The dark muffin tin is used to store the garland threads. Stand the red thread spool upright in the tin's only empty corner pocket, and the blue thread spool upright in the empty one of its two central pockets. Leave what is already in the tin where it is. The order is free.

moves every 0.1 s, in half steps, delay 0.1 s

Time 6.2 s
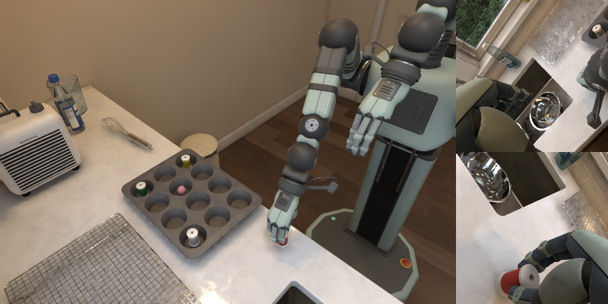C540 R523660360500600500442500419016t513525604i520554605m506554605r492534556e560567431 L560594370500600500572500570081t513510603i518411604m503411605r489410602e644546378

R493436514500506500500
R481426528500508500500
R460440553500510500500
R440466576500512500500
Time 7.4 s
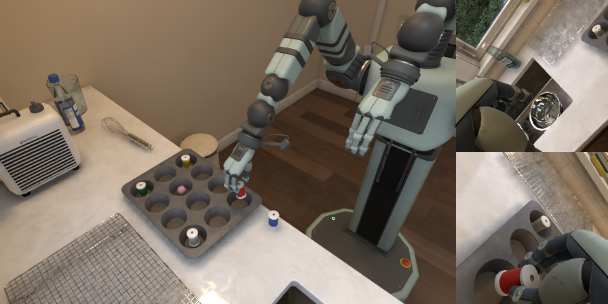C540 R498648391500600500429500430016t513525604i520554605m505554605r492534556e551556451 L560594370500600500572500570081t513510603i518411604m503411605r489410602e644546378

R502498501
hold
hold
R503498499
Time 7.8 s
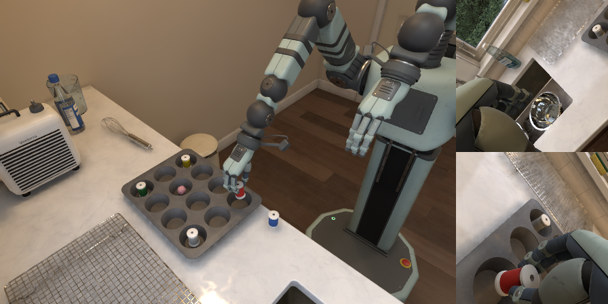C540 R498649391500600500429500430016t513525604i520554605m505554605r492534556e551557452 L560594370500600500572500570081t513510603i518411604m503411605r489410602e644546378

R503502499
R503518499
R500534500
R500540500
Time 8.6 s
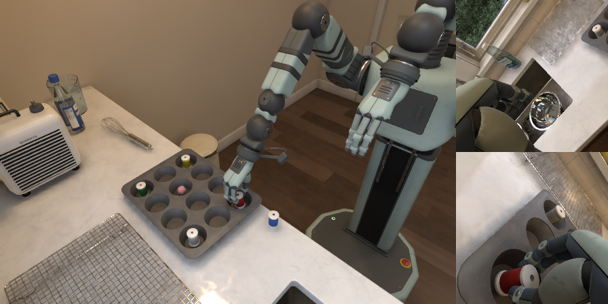C540 R497659391500600500429500430016t513525604i520553605m505554605r492534556e547562448 L560594370500600500572500570081t513510603i518411604m503411605r489410602e644546378

hold
hold
hold
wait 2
R503498499
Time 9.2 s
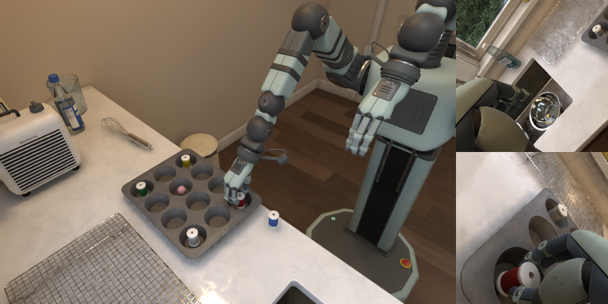C540 R497660391500600500429500430016t513525604i520553605m505554605r492534556e547562448 L560594370500600500572500570081t513510603i518411604m503411605r489410602e644546378

hold
hold
hold
R502496501t500496500i500504500m500503500
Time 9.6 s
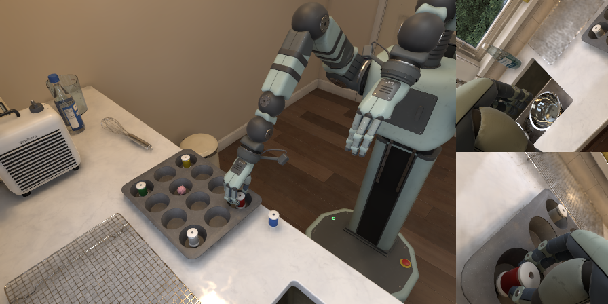C540 R498660390500600500429500430016t513525604i520553605m505554605r492534556e547562447 L560594370500600500572500570081t513510603i518411604m503411605r489410602e644546378

Rt500493500i500507500m500507500
R502496501
Rt500496500
hold
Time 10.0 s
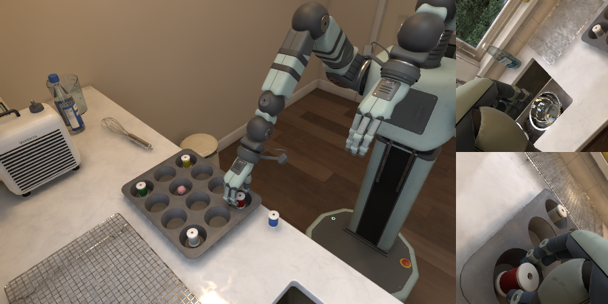C540 R497660390500600500429500430027t513520604i520559605m505560605r492534556e547562447 L560594370500600500572500570081t513510603i518411604m503411605r489410602e644546378

hold
R503474499t500499500i500501500
R507448497t500495500i500505500m500504500
R523434487500496500500t500492500i500508500m500508500
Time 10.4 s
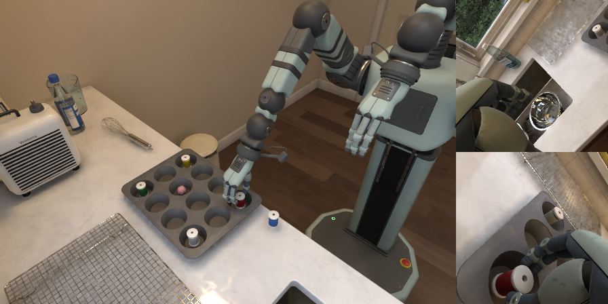C540 R497656390500600500429500430030t512518604i520561605m505561605r492534556e548561448 L560594370500600500572500570081t513510603i518411604m503411605r489410602e644546378

R542436473500492500500t500490500i500510500m500510500
R561458459500490500500t500491500i500508500m500509500
R576480447500488500500m500505500
R572498449500488500500
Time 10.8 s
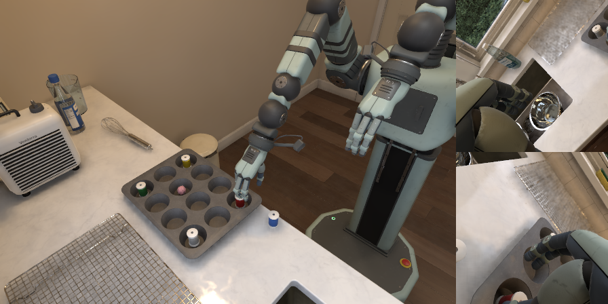C540 R508646383500600500433500426052t512507604i520572606m505572605r492534556e556555449 L560594370500600500572500570081t513510603i518411604m503411605r489410602e644546378

R560508456500490500500
R543518471
R528520483498496499500
R514514493
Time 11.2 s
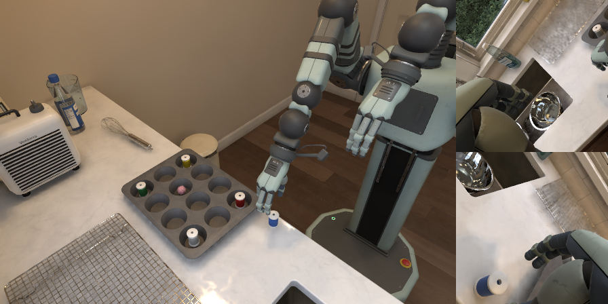C540 R519648375500600500437500422054t512506604i520573605m505573605r492534556e561555444 L560594370500600500572500570081t513510603i518411604m503411605r489410602e644546378

hold
hold
hold
R501516503t500504500i500497500m500497500
R498536503t500508500i500494500m500493500
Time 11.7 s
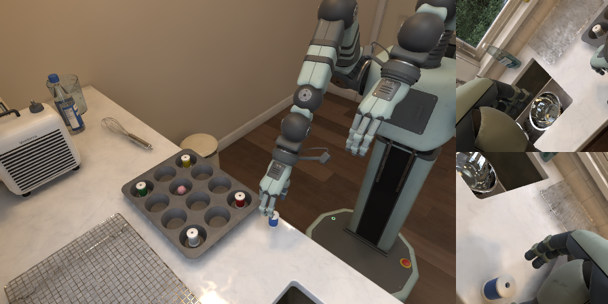C540 R520649374500600500438500421055t512506604i520573605m505573605r492534556e561556443 L560594370500600500572500570081t513510603i518411604m503411605r489410602e644546378

R499542502t500511500i500491500m500490500
R499538502t500511500i500489500m500489500
R501528503t500511500i500489500m500489500
R501518503t500504500i500497500m500498500
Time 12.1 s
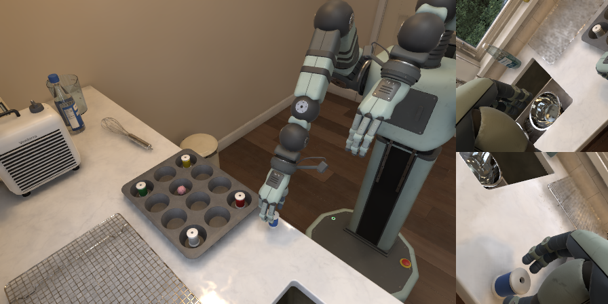C540 R520657374500600500438500421038t512514605i520565606m505565605r492534556e558560439 L560594370500600500572500570081t513510603i518411604m503411605r489410602e644546378

R502510501t500502499i500498499m500498499r500500499
R502502501t501500500i500498500m500498500
Rt500504500i500495500m500495500
Rt500503500
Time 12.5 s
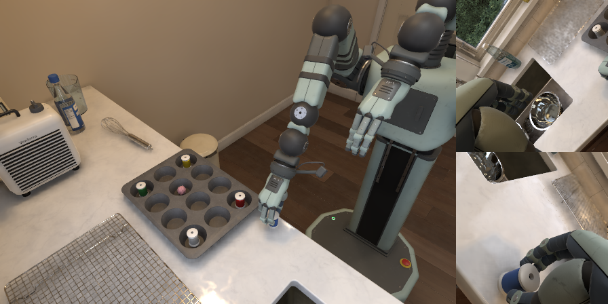C540 R520661374500600500438500421024t513521604i520558605m505558605r492534555e558562438 L560594370500600500572500570081t513510603i518411604m503411605r489410602e644546378

Rt500501500i500499500m500499500
Rt500502500i500499500m500499500r500500499
Rr500500501
Ri500498500m500498500r499500500
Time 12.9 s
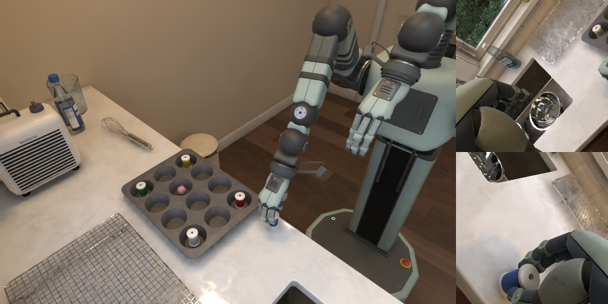C540 R520661374500600500438500421018t513524604i520554605m505554605r492534555e558562438 L560594370500600500572500570081t513510603i518411604m503411605r489410602e644546378

Ri500499500m500499500r500500501
hold
R502496501
R502478501
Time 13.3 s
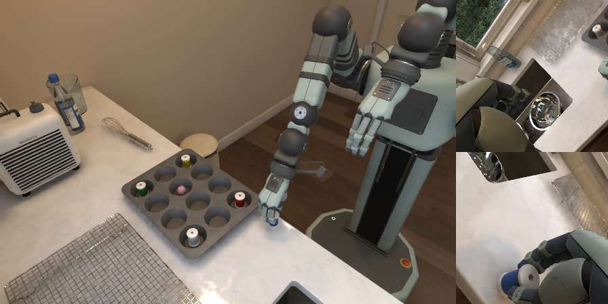C540 R520661374500600500438500421016t513525604i520553605m505553605r492534555e558562438 L560594370500600500572500570081t513510603i518411604m503411605r489410602e644546378

R499456502
R488436507500504500500
R470426513500508500500
R437442523500512500500
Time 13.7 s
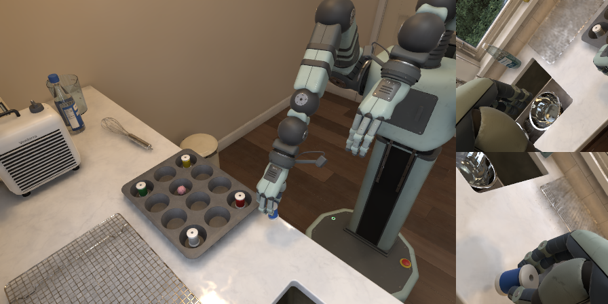C540 R518652374500600500437500422016t513525604i520553605m505553605r492534556e560558442 L560594370500600500572500570081t513510603i518411604m503411605r489410602e644546378

R411468530500512500500
R399488533500512500500
R393496535502512501500
R395500536502512501500
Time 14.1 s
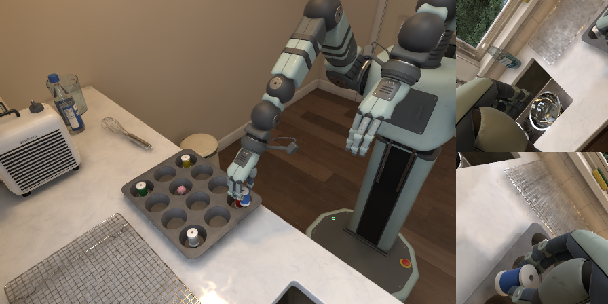C540 R501644380500600500431500428016t513525604i520553605m505553605r492534556e554557447 L560594370500600500572500570081t513510603i518411604m503411605r489410602e644546378

R399500536499512502500
R409506533499512502500
R419512528500508500500
R445522518500504500500
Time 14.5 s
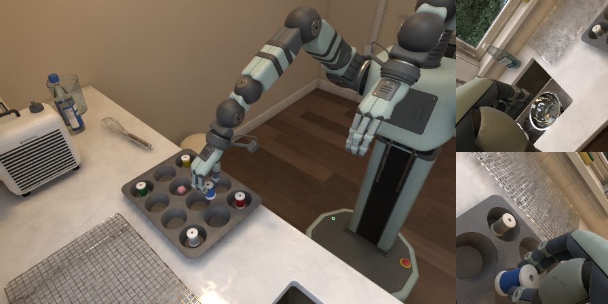C540 R478644387500600500424500435016t513525604i520553605m505553605r492534556e543565449 L560594370500600500572500570081t513510603i518411604m503411605r489410602e644546378

R469526511
R489516505
hold
hold
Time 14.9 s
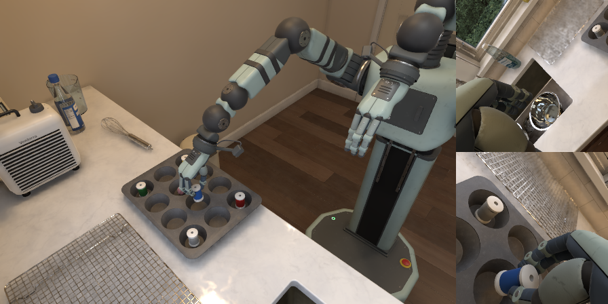C540 R469649390500600500423500436016t513525604i520553605m505553605r492534556e537571449 L560594370500600500572500570081t513510603i518411604m503411605r489410602e644546378

hold
R502498501
hold
R502508501
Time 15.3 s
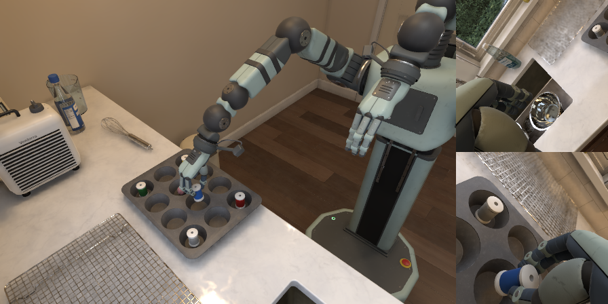C540 R469649390500600500423500436016t513525604i520553605m505553605r492534556e537571449 L560594370500600500572500570081t513510603i518411604m503411605r489410602e644546378

R502526501
R500538500
R500540500
R502532501
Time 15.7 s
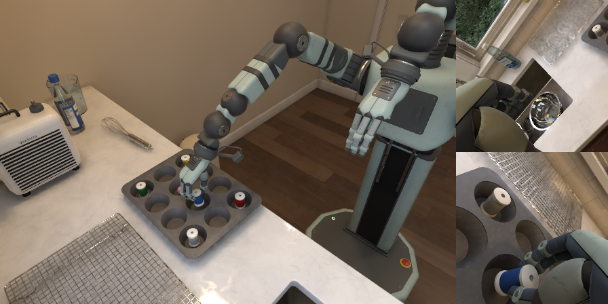C540 R469655390500600500423500436016t513525604i520553605m505553605r492534556e536573448 L560594370500600500572500570081t513510603i518411604m503411605r489410602e644546378

R503522502
R503512502
hold
R503500499
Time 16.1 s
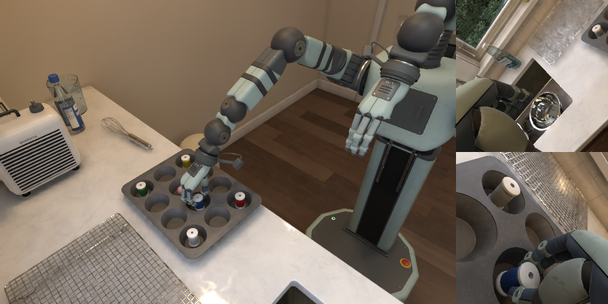C540 R468660390500600500423500436016t513525604i520553605m505553605r492534556e534576447 L560594370500600500572500570081t513510603i518411604m503411605r489410602e644546378

R503498499
hold
Rm500501500
Rt500498500i500502500m500502500
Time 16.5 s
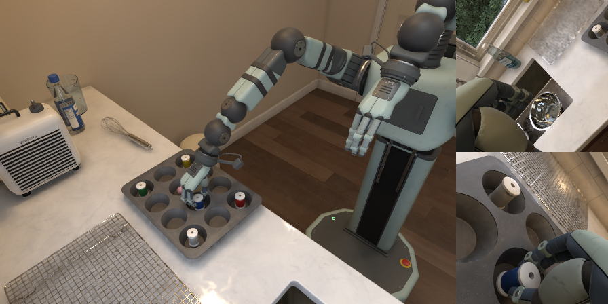C540 R468660390500600500423500436016t513525604i520553605m505553605r492534556e534576447 L560594370500600500572500570081t513510603i518411604m503411605r489410602e644546378

Rt500495500i500505500m500506500
R502494501t500493500i500507500m500507500
Rt500495500m500507500
hold
